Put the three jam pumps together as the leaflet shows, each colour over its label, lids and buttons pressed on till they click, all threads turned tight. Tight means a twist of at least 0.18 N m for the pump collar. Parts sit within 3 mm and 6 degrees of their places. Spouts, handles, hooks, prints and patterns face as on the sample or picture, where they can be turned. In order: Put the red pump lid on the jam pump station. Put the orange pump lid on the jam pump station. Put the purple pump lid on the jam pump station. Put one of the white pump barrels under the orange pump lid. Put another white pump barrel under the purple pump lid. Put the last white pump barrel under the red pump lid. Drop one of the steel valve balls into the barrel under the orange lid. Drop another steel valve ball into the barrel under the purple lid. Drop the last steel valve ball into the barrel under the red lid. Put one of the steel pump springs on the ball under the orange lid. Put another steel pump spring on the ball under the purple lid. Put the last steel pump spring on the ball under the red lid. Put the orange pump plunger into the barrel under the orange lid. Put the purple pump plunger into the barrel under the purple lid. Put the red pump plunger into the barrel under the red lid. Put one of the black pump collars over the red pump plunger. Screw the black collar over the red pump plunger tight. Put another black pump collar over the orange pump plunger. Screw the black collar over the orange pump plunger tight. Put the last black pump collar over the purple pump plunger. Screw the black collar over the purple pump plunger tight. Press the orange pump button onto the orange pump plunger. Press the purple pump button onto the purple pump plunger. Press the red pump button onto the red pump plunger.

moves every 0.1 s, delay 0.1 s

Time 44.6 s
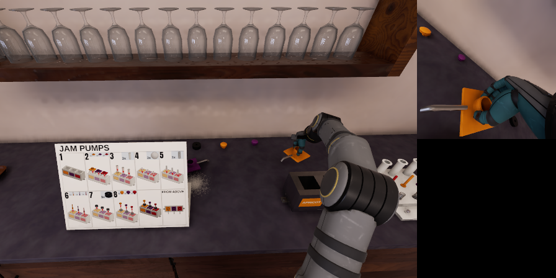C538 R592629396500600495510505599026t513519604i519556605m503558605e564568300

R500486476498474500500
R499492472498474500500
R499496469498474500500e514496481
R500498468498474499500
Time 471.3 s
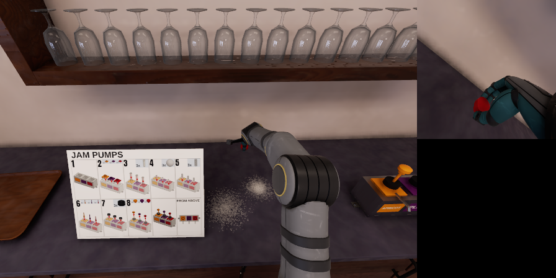C538 R544635409503599516519484597027t513518604i518557605m503558605e543562301

R546468452499509500500
R546468453499509500500
R546468453499509500500
R546468453499510500500
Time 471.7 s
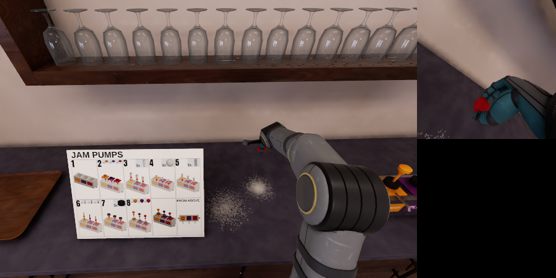C538 R558625393504599515529484594027t513518604i518557605m503558605e545554286

R546468453499510500500
R545469453499510500500
R546469453500509500500
R546469453500509500500
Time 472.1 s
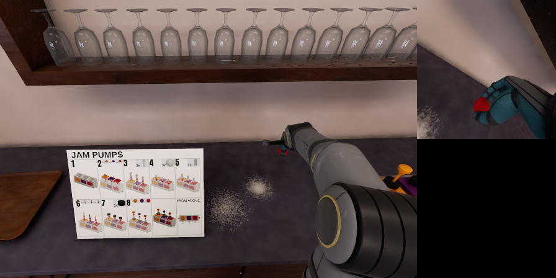C538 R573615379506599514539484591027t513518604i518557605m503558605e542550273

R546468454500509500500
R544469455499509500500
R540472459499508500500
R535476464499507500500
